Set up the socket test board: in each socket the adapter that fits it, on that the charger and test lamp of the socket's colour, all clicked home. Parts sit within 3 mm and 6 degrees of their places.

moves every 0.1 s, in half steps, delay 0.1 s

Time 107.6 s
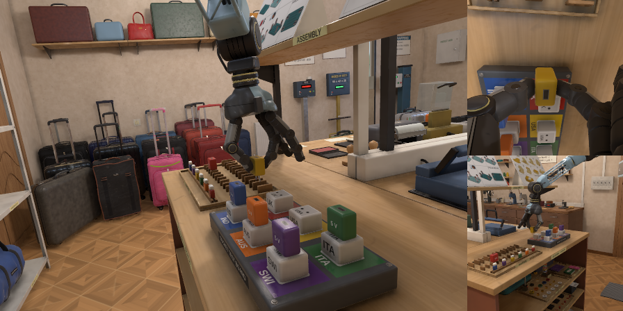C513 R508542417506600502595493530018t500478674i530602674m500519677r470596675e457408329

R545486397e472490439
R546484398e472490444
R543486401
R543494405
R535510417
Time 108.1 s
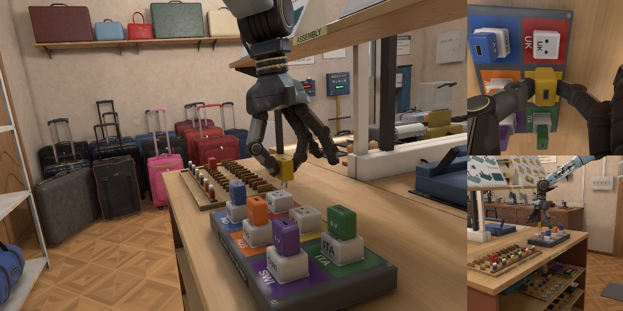C513 R520538390506600502595493530018t500478674i530602674m500519677r470595676e450407315

R524522447
R512524477
R503516495
hold
hold
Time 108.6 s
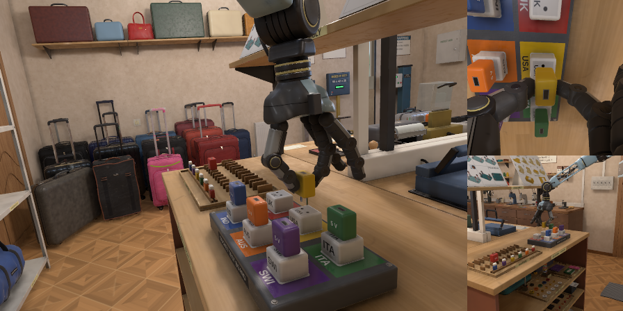C513 R524543380506600502595494530018t500478674i530602674m500519677r470595676e449410313

R499500502
R499500502
hold
hold
R499500502
R499500502
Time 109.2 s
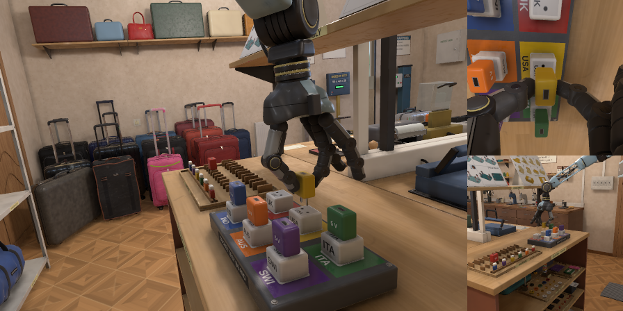C513 R524543380506600501595493530018t500478674i530602674m500519677r470595676e449410313

hold
hold
R498502499
R499508497499500497500
R501514498
R500518500
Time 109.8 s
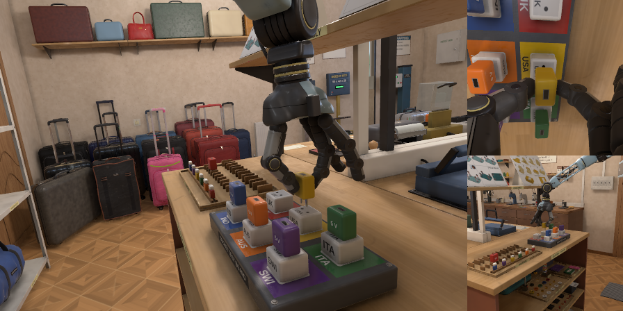C513 R524543380507600501595493530018t500478674i530602674m500519677r470595676e449411313

R499520502
R499522502
R500522500
R498522499
R498526499
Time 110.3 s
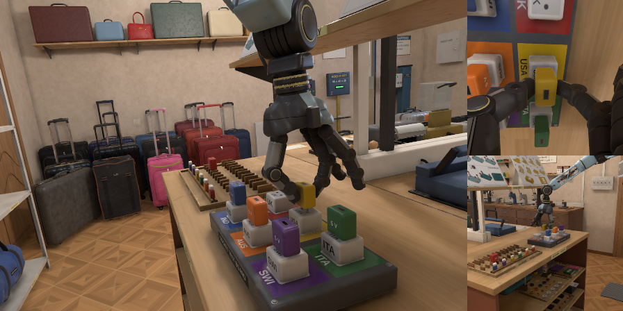C513 R524548380508600501595492530018t500478674i530602674m500519677r470595676e450413314

R500526500
R498532499
R498538499
R500530500
hold
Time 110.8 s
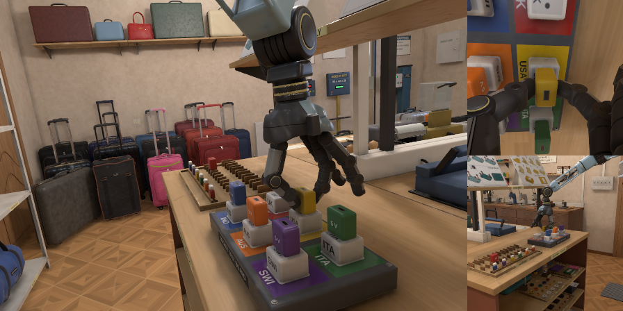C513 R524551380508600501595492530018t500478674i530602674m500520677r470595676e450415315

R500518500e500518500
R500506500
R500502500
R500500500
R500498500
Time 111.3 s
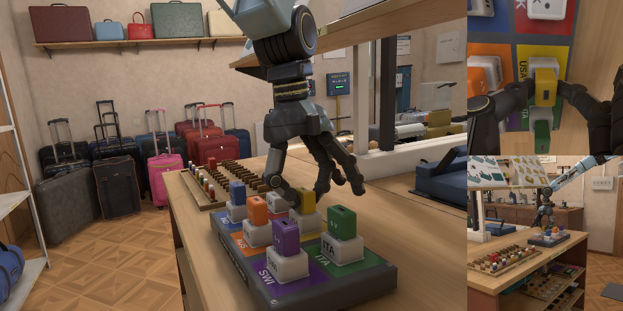C513 R524550380508600501595492530018t500478674i530602674m500519677r470595676e450416314

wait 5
R499498497
hold
hold
R501500498t500520492i500503498m500468485
Rt500499500i500501500m500499500
R499490497m500500501
R499476502m500500499
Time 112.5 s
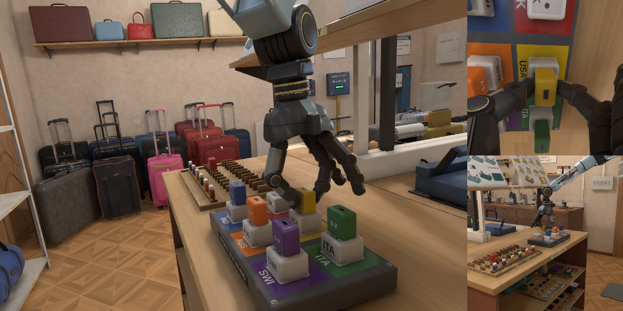C513 R524550380508600501595492530022t500476675i530602674m500522678r470595676e450415314

R493456519t500500499m500499499
R482448545t500499500m500500499r500502499
R470466574t500495500i500505497m500505499r500507497
R462492595t500490501i500513491m500510500r500518490e523494543
R457506604t500489501i500511493m500511500r500520488e526502551
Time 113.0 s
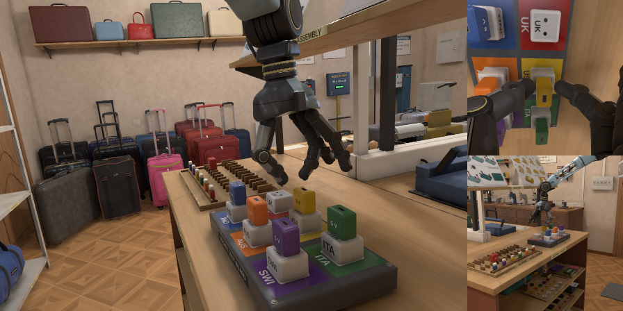C513 R520541391508600501595492530027t500473674i530605672m500524677r470599674e451408316

R456506606t500492501i500514489r500519488e529504559
R456506606t500496501i500511491m500504501r500513491e529506563
R458506607i500509492r500508494e525506562
R459508605i500509492r500503497e524512563
R459504605i500505496r500502498e523514565
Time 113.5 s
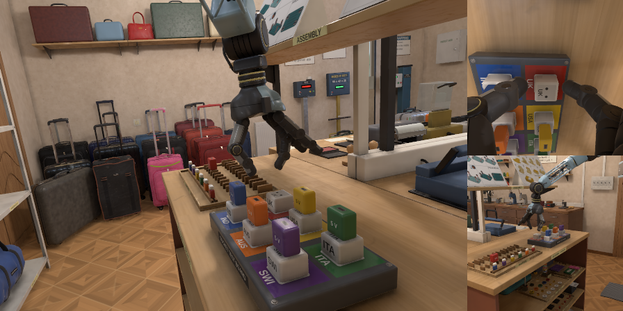C513 R509543418508600501595492530046t500464676i530619662m500534678r470623659e458409332

R458504607i500505496r500502498
R456508606i500505496r500504496
R457508604i500502498
R457506604e515516577
R457506604502500501500r500505496e514522580
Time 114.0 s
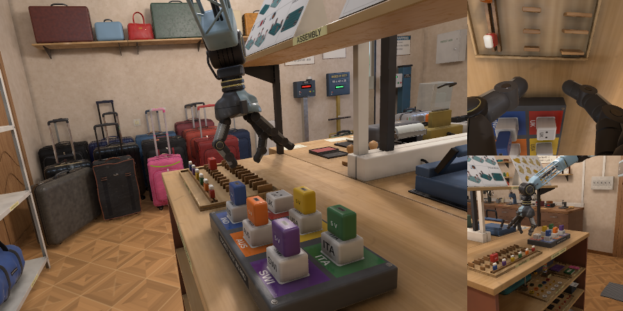C513 R497545448507600501595493530046t500464676i530624657m500534678r470622660e465413355

R459506605e510518579
R457506604r500503497e507520580
R456504606e505520585
R456506606e502520590
R458504607e498518593
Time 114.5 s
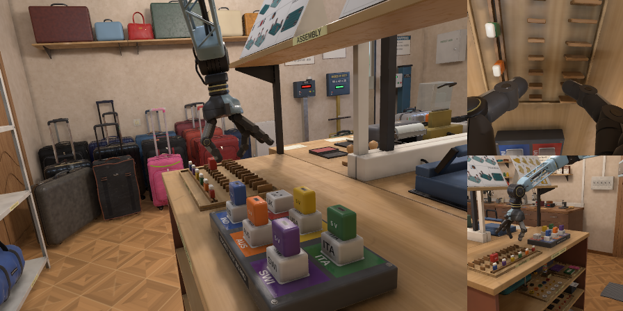C513 R486546476507600501595493530046t500464676i530624657m500534678r470625656e466418377

R457506604e494520589
R457506604502500501500
R459506605
R459506605
R461508597
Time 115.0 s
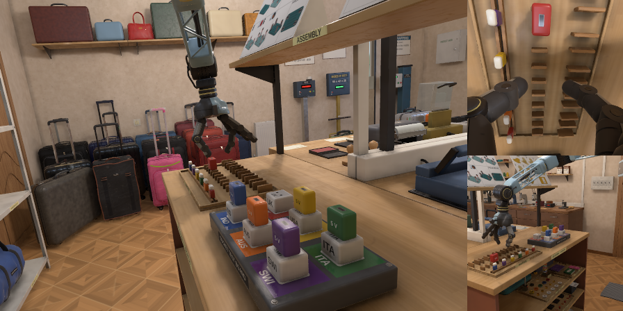C513 R476548503506600501595494530046t500464676i530624657m500534678r470625656e464423402

R465512583e480526577
R476514557
R487518531
R496512509
hold
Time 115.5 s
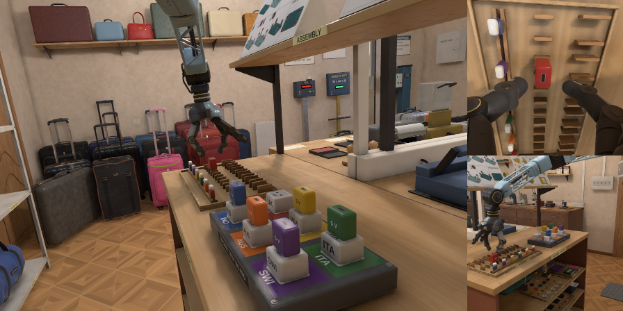C513 R470552516506600501595494530046t500464676i530624657m500534678r470625656e460428414

hold
R500510500t500501500m500498500
R500524500t500505500m500494500
R500534500
R501536498t500505500m500494500
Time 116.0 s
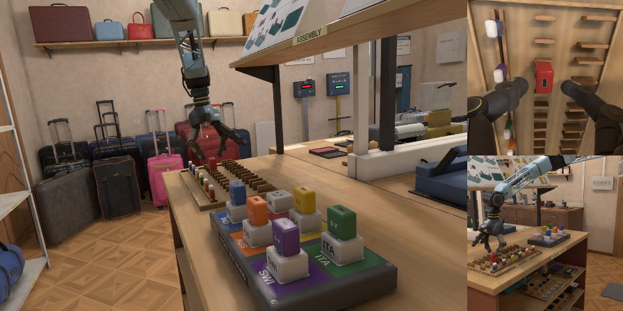C513 R470556516507600502595493530039t500467676i530624657m500530678r470625656e459430415

R498534499t500505500m500494500
R498526499t500504500m500494500
R500514500t500504500m500494500
Rt500504500m500494499
Rt500504500m500494499
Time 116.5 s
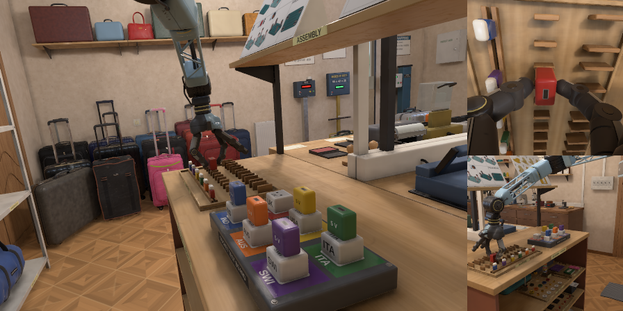C513 R470562516507600502595493530026t500473676i530624657m500522678r470625656e458434416

R498498499t500504500m500495500
R500486500t500507498i500499501m500488496r500498502
R501472498t500522491i500495505m500466483r500493506
R505448489t500535482i500493506m500449466r500493506
R511432474t500539479i500493506m500446461r500492506e519458458
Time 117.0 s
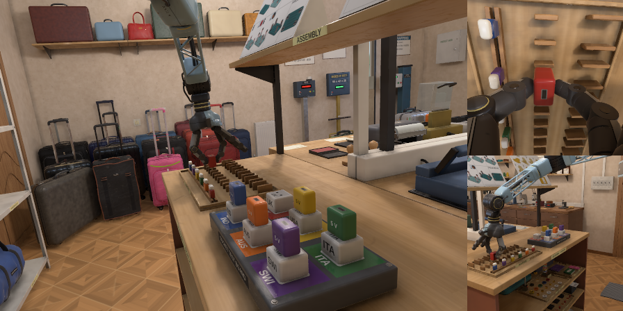C513 R470556516507600502595493530019t500476675i530620661m500518677r470620661e460430414

R525444441t500539479i500491507m500445461r500492506
R537468413i500493505r500492506
R545484397i500494504r500492505
R545488395r500492505
R544492394r500492505e513484406
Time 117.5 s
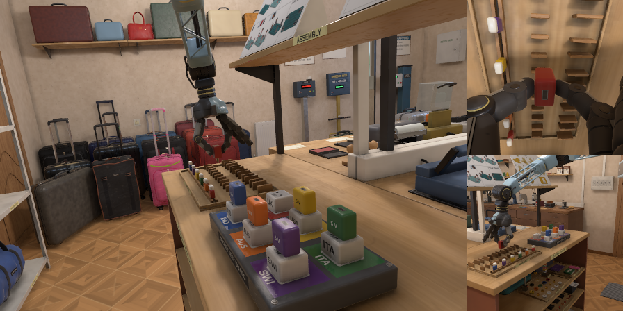C513 R478547497507600502595493530018t500477675i530606671m500518677r470609668e464422398

R543490396i500503498r500492505e509486402
R543490396i500503498r500492505
R544490394
R543490396
R543490396e494482412
